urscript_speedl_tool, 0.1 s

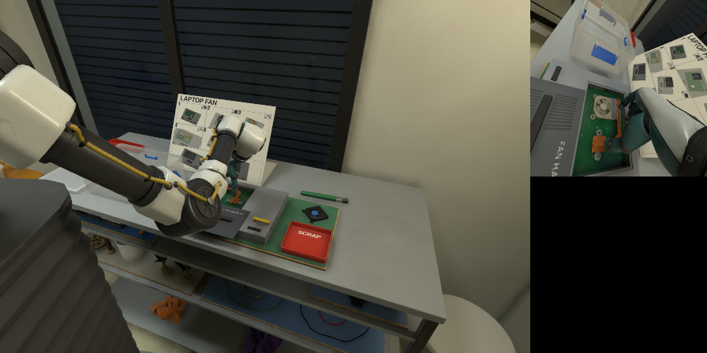R -123 525 769, -1 100 0, -72 -1 69, 43, tips 15 7 125, 15 87 126, 6 43 74, -10 40 66, -22 39 60. Base. Camera 1406, 1 54 84, 100 -1 0

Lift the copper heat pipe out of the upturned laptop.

speedl(in_tool([-0.022, 0.105, 0.002, 0.00, 0.06, -0.68]), a=5)
rq_move(140)
set_thumb([0.000, 0.000, 0.000])
set_index([0.000, 0.000, 0.000])
set_middle([0.000, 0.000, 0.000])
set_ring([0.000, 0.000, 0.000])
set_little([0.000, 0.000, 0.000])
set_base([0.000, 0.000, 0.00])
